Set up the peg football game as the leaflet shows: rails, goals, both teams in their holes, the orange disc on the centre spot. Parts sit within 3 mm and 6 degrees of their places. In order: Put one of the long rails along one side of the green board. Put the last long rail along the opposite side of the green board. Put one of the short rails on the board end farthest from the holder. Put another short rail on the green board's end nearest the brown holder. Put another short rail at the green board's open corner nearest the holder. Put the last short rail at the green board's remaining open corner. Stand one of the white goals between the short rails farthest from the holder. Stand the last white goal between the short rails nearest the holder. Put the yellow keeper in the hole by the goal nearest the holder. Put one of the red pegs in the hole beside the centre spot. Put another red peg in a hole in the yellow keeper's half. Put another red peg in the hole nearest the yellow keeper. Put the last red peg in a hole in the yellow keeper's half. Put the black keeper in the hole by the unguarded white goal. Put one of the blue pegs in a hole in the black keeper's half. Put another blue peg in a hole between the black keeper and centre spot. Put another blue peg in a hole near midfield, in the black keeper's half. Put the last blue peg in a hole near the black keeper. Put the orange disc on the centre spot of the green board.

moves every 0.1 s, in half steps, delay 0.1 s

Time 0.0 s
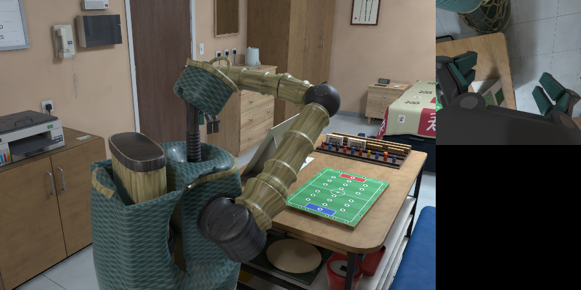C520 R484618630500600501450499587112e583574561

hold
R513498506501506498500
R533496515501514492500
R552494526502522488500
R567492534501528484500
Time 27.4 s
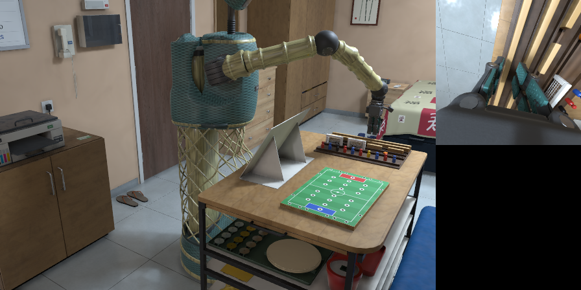C520 R710665758500600500442500419028e622543708

R494544506501500498500
R495540502
R498530499
R500518500
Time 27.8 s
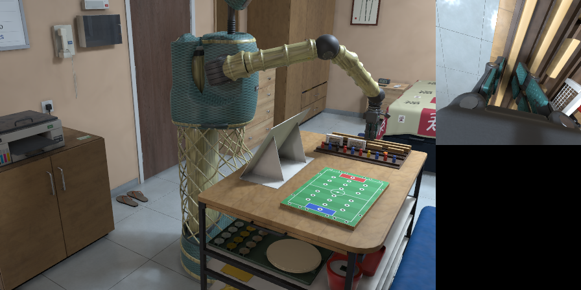C520 R709673759501600500442500419028e623548709

hold
R500502500
R500500500500500500472
hold
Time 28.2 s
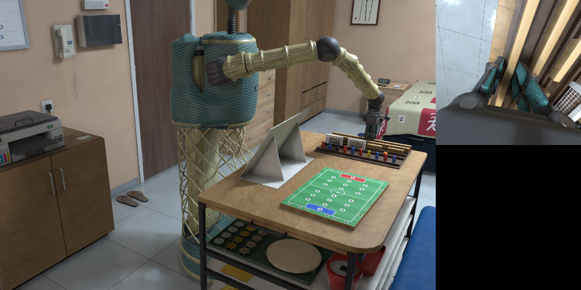C520 R709675759501600500442500419028e623548709

hold
hold
R500496500
R500482500
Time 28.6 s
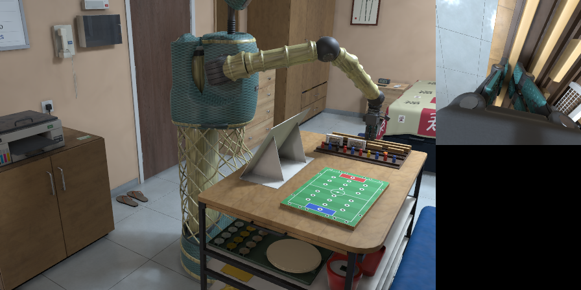C520 R709675759500600500442500419013e623548709

R499464497500498500500
R493444483500496500500e484454484
R485434463500490500500
R475438437500484500500
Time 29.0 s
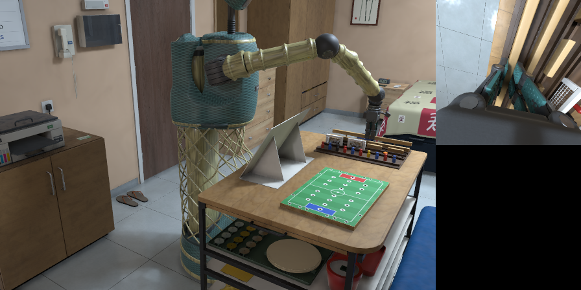C520 R708667756501600500444501417013e620540705

R469454413502478501500
R465468399501476503500
R463480398499474502500
R463488398499474502500e460482421
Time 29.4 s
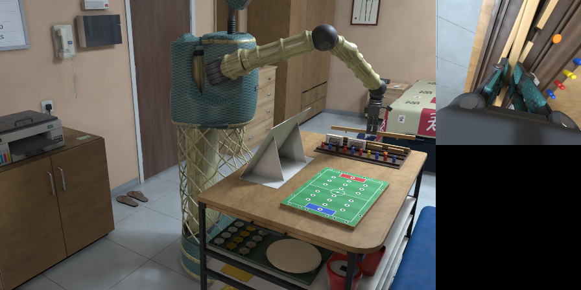C520 R702658737501600500458501409013e612532687

R463492398500474500500e457486422
R464496397500474500500e455492421
R462498396499474502500e455498421
R463500398499474502500e454502425
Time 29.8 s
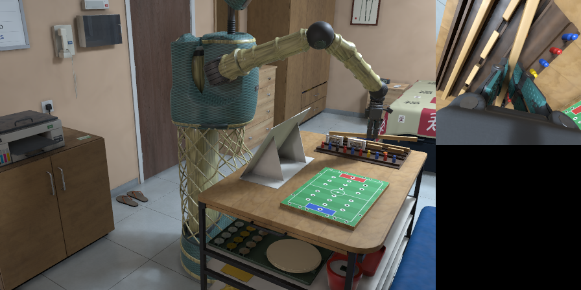C520 R694656715501600500477500403013e602530670

R465502399500474500500e451504426
R463504398500474500500e449506427
R462504396500474500500e448506431
R462504396499474502500
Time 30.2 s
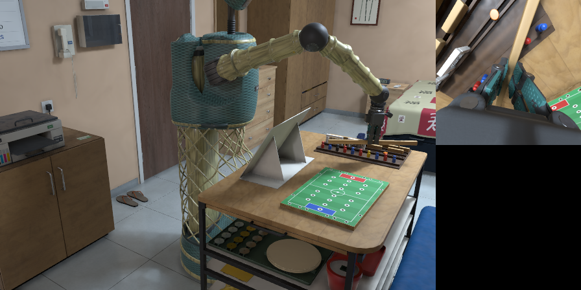C520 R686657693501600500497500400013e591531654

R465504399499474502500
R465504399500474500500
R463504398500474500500
R463504398500474500500
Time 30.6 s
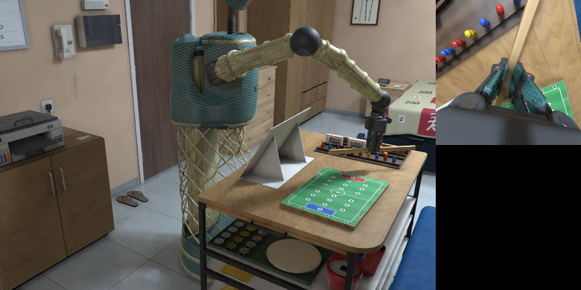C520 R678658670500600501517500401013e579535640

R463504398498474499500
R463504398498474499500
R463504398500474500500
R464506397500474500500e452516462
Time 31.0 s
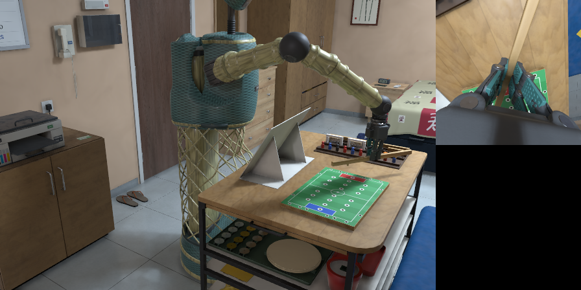C520 R670659648500600500536500407013e566540628

R464506397500474500500e453518465
R465506399498474499500
R464508401498474499500
R465506399498474499500
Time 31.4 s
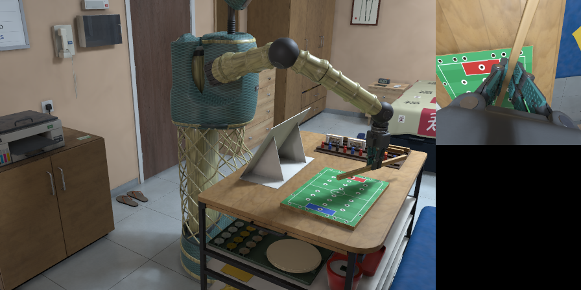C520 R662661625500600500554500416013e556544621

R464508397500474500500
R465510399500476500500
R467512404498476499500
R470514414498478499500
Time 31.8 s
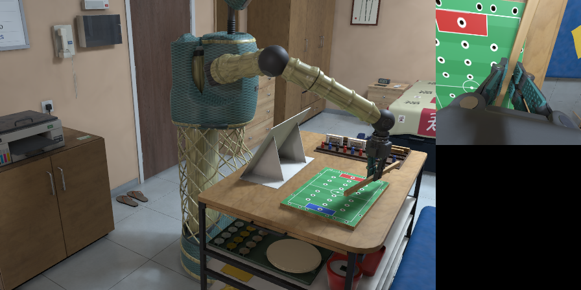C520 R654663603500600501569500428013e547551615

R474516428498482499500
R480520442498484499500
R485520457498488499500
R493520478
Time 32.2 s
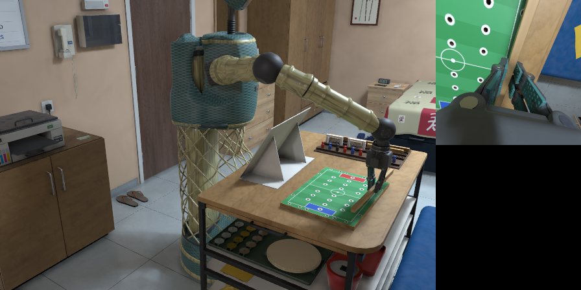C520 R649667587500600500578500438013e544556613

R498516493
R499508502
R499502504
hold
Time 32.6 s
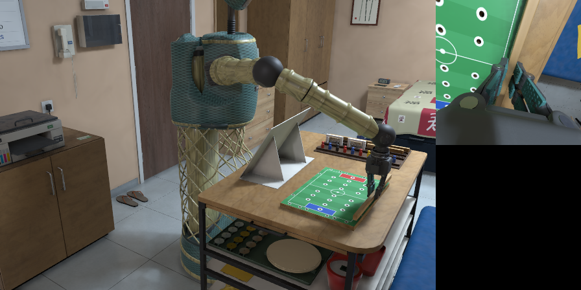C520 R648670586500600500579499439013e544558613

hold
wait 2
R501498503
R501496504
hold
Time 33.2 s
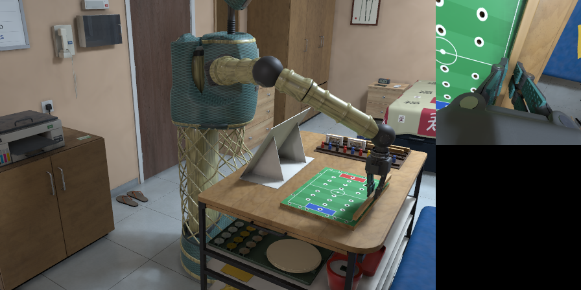C520 R648670586500600500579499439013e544558613

hold
hold
R498500499
R494502498
R492504497499498502500
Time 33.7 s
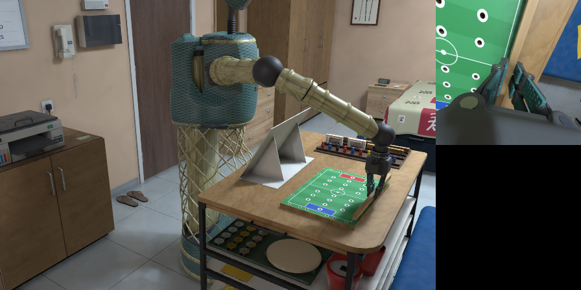C520 R648670586500600500579500439013e543558612

R492504497
R496506499
R499508502
R501508503
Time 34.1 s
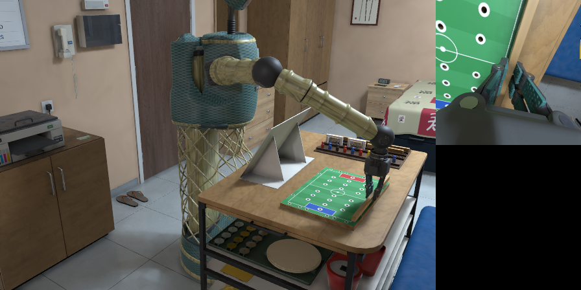C520 R647672585500600500580500439013e544559612

R501508503
R499510502
R500512500
R500510500
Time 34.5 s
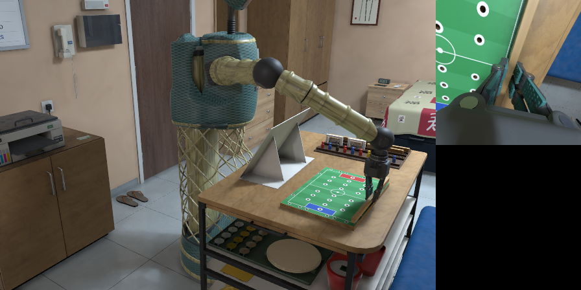C520 R647674585499600500580500439013e544560612

hold
R500502500498500499500
hold
hold
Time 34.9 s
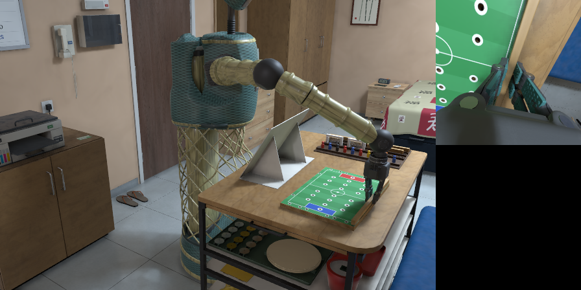C520 R647675585500600499579500439013e545560612

R500500500500500500513
hold
hold
hold
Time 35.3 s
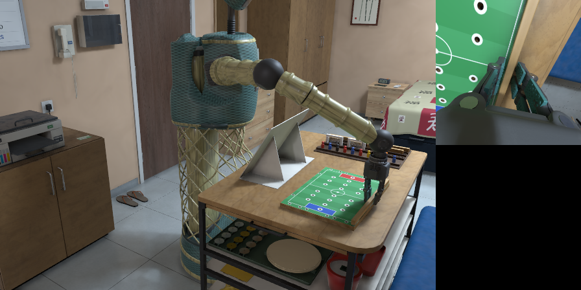C520 R647676585500600499579500439026e545560612

R501494504
R502476507500502500500
R506456515500504500500
R515450543500510500500
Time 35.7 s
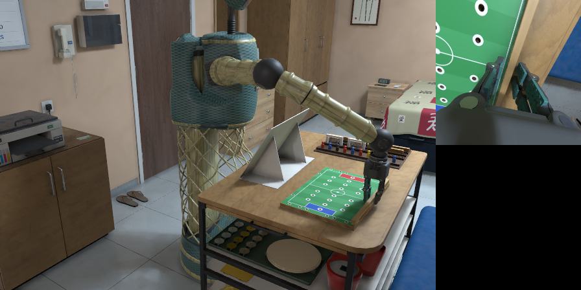C520 R647673586500600499579500438026e543557612

R523456575500518500500e513456513
R530466597500526500500
R534476603499528502500
R536484605501528503500
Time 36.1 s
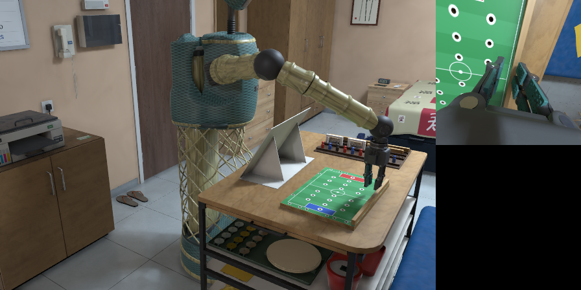C520 R652664602500600499569499427026e548549616

R536486605502528501500
R534490609500528500500
R534490609500528500500
R536492610502530501500
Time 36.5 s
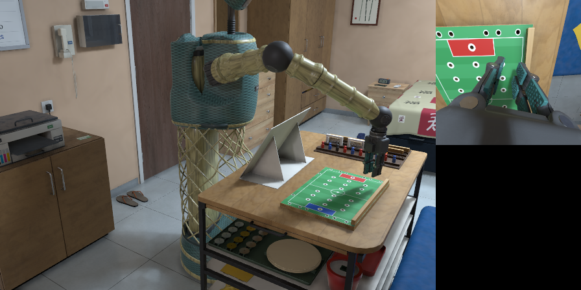C520 R660662625500600499552499415026e557542622

R537494608502530501500
R536496605500528500500
R534496605500528500500
R535496607500528500500
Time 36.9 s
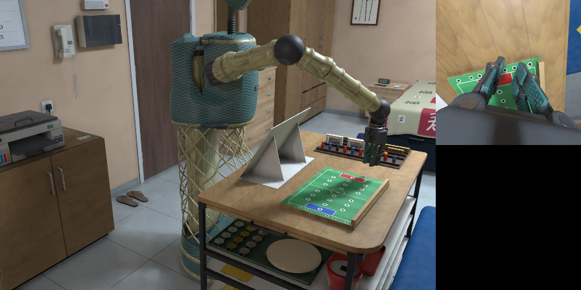C520 R668661648500600499532499405026e570538631

R537496608500528500500e560478554
R537498608502528501500e560478559
R535498607502528501500e559482561
R535496607500528500500e559486563
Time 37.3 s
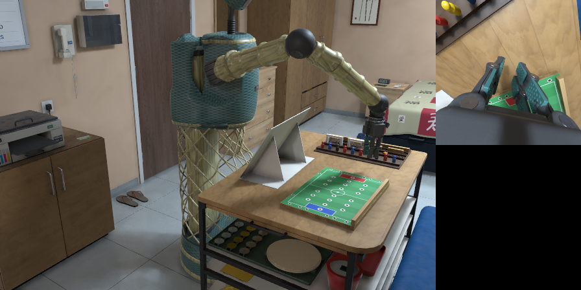C520 R676660672499600500511500401026e583534644

R538494606501528498500
R538496606501528498500
R536498605500528500500
R537498608500528500500
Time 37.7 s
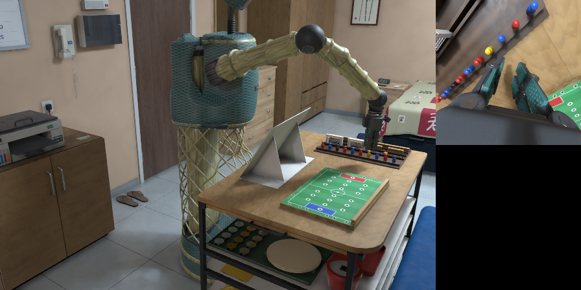C520 R684660695500600500490500401026e595532658

R539498609500528500500
R536500605500528500500
R536502605501528498500e549498585
R538504606501530498500
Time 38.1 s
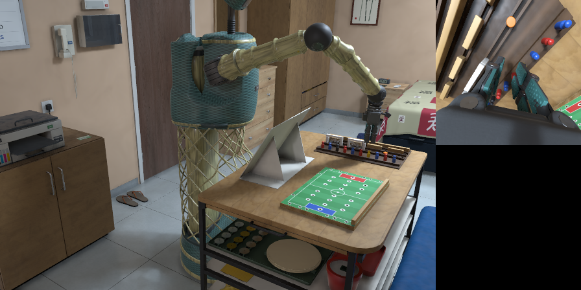C520 R692660718500600500469500405026e606531676

R536506605498528499500
R533512596500526500500
R530514586501524498500
R525518568501518498500
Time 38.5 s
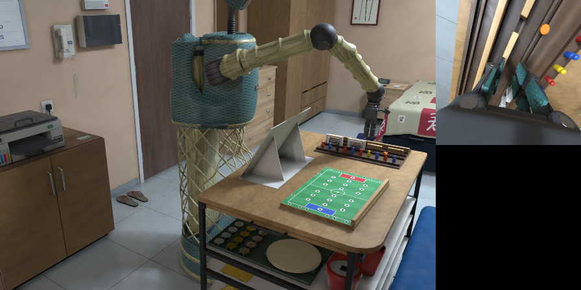C520 R699662740500600500450500414026e615534693

R517520555501514498500
R510524533
R506522513500504500500
R501514503
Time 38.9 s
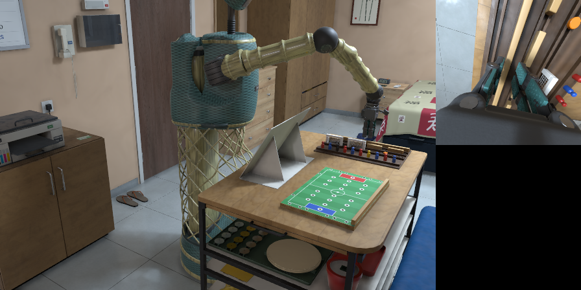C520 R703666750500600500443500418026e618539700

hold
hold
hold
R500500500
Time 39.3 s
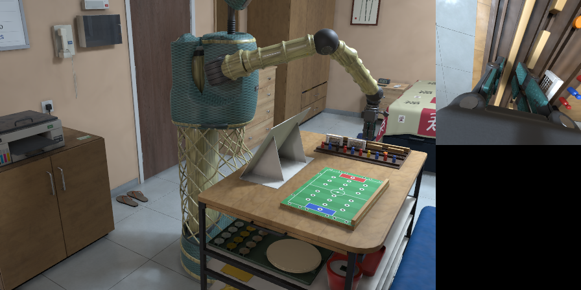C520 R703667750500600500442500419026e619539700

hold
R499502497
hold
hold
hold
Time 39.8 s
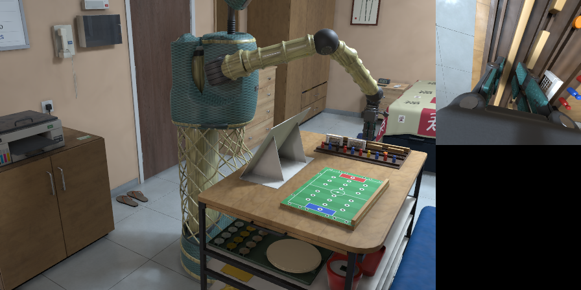C520 R703668749500600500442500419026e619539699

R497516503
R494530506e507512511
R494536504
R497528501
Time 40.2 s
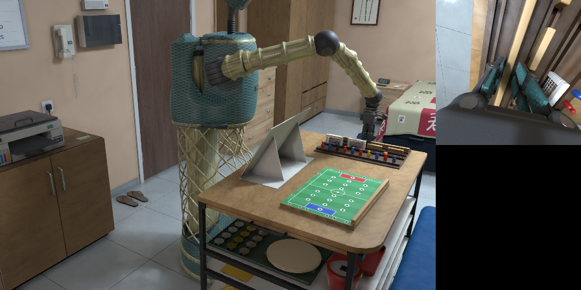C520 R702673750500600500442500419026e620542701

R499516502
R500506500501500498500
hold
hold
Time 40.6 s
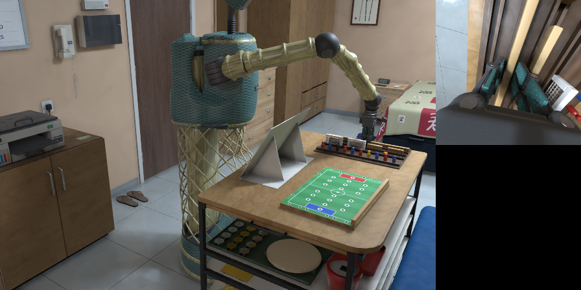C520 R702675750501600500442501419026e620543701

R499500502
R499500502500500500474
hold
hold
hold
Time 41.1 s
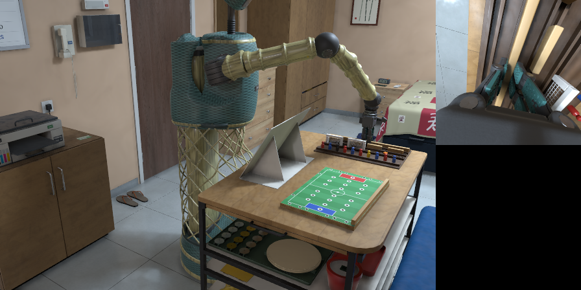C520 R702675750501600500442501419013e620543701

R500490500
R500474500
R496452492500498500500
R491434478500494500500
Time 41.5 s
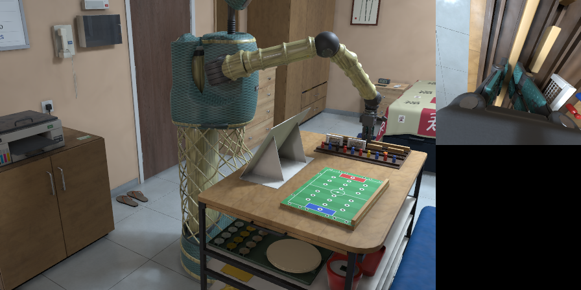C520 R702672750501600500442501418013e619539700

R482432454500488500500
R472442427499480502500
R464458407499476502500e456464424
R459472403502474501500e453470420
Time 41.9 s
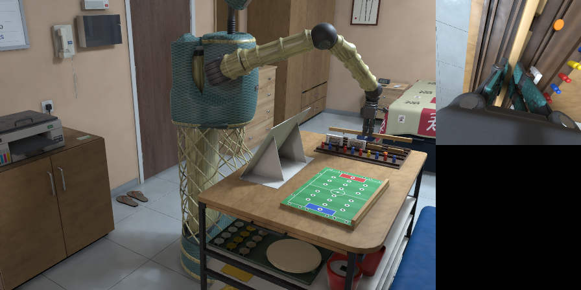C520 R697659738501600500452500412013e611530687

R455482402500472500500
R453486403499472502500
R449492402499472502500
R448496404500472500500
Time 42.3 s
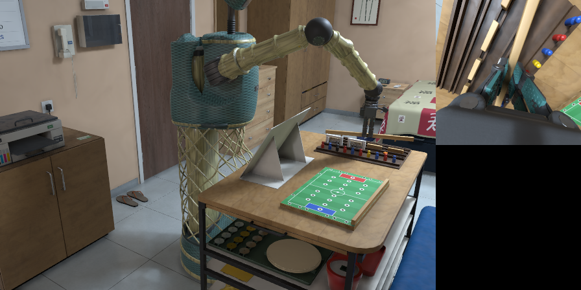C520 R687655717501600500471500404013e599526668

R443500406500472500500
R440502410499472502500
R438504411499470502500e439498430
R437504413499470502500e436498434
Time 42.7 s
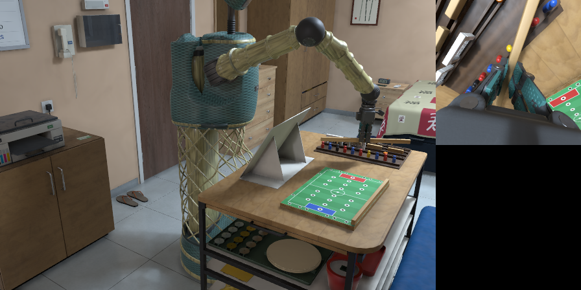C520 R675655696501600500492500400013e586525652

R434504414499472502500e432500434
R432504415500472500500e427502435
R429504418500470500500
R425504421499470502500
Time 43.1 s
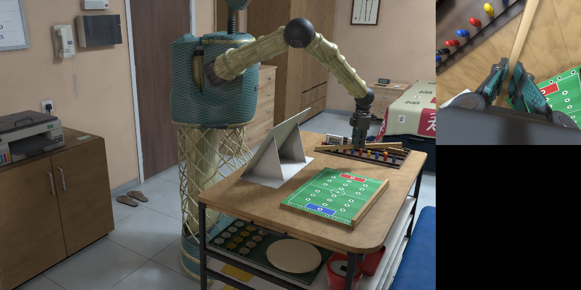C520 R661656677501600500514500401013e570526637

R423504423499472502500
R422506425499472502500
R419506428500472500500
R418504430500472500500
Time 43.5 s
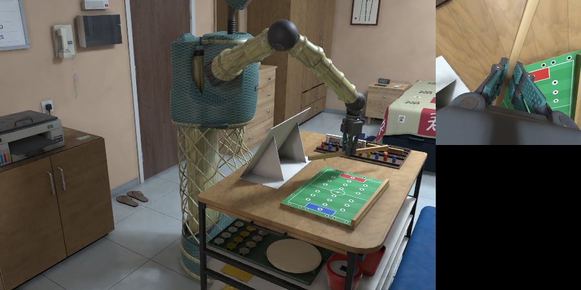C520 R644658661500600500536500407013e551528625

R415506433500472500500
R413506434499470502500
R413508438499472502500
R413510440499472502500
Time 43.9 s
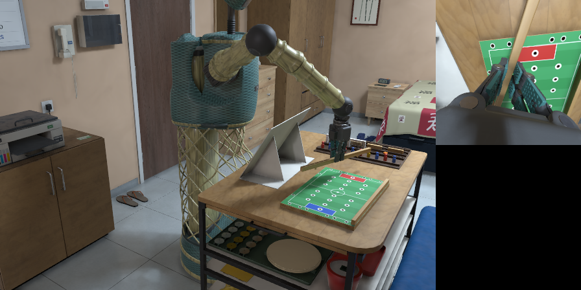C520 R625659645500600500555500417013e529531615

R409512443499472502500
R410514448498474499500
R416516454498476499500
R426518462499478502500
